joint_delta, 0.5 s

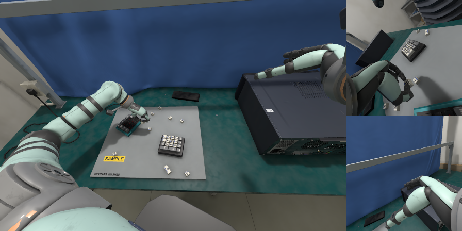R joints 72 26 -20 137 102 -164 -172, 450 -38 440, 44 70 -56, 86 -51 4, 81, tips 13 -10 103, 18 89 104, 3 90 105. L joints 15 63 -7 95 124 -92 -41, 421 372 74, 0 0 -100, -23 97 0, 6, tips 14 -25 91, 16 -49 91, 5 -38 54. Torso joints 226. Base. Camera 142 37 595, 55 31 -77, 43 -90 -6

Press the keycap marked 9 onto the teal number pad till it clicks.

R499500501500500500499500i500500500m500500500 L479558518339672308281494t501496498i501504498m500500500 B500500500
